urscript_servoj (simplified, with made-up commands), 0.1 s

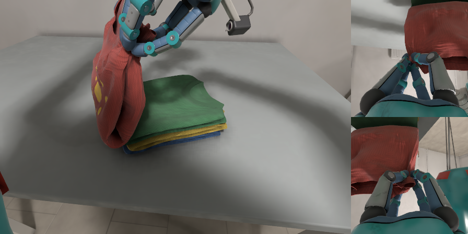R joints 95 3 -82 68 -40 62 59, 279 206 199, -59 45 -67, -81 -27 53, 4, tips 0 -10 123, 7 0 124, 0 8 124, -11 0 124. L joints 106 51 -118 93 -57 104 -35, 370 329 212, -59 46 -67, -6 -85 -53, 1, tips 0 13 122, 6 0 128, 0 -2 126, -6 0 128. Torso joints 460. Base. Head 36 42. Camera 144 49 259, 60 44 -67, 59 -81 0
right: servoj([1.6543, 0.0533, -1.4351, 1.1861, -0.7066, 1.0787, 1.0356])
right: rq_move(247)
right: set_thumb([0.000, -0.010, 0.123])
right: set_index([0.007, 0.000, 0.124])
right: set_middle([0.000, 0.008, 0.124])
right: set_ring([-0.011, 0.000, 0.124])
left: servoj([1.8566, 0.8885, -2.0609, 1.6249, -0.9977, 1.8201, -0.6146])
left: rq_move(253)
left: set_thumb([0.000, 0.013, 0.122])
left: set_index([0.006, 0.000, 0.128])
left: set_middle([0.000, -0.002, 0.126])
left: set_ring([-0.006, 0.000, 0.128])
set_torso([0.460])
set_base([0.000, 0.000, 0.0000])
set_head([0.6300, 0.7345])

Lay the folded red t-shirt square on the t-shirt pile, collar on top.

right: servoj([1.6223, 0.0733, -1.4433, 1.1554, -0.7103, 1.1076, 0.9896])
right: rq_move(255)
right: set_thumb([0.000, 0.018, 0.101])
right: set_index([-0.030, 0.000, 0.088])
right: set_middle([0.000, -0.032, 0.085])
right: set_ring([0.028, 0.000, 0.088])
left: servoj([1.8171, 0.8134, -2.0464, 1.5184, -1.0048, 1.8297, -0.6464])
left: rq_move(254)
left: set_thumb([0.000, -0.013, 0.103])
left: set_index([-0.043, 0.000, 0.083])
left: set_middle([0.000, 0.042, 0.084])
left: set_ring([0.043, 0.000, 0.083])
set_base([0.000, 0.000, 0.0002])
set_head([0.6277, 0.7337])
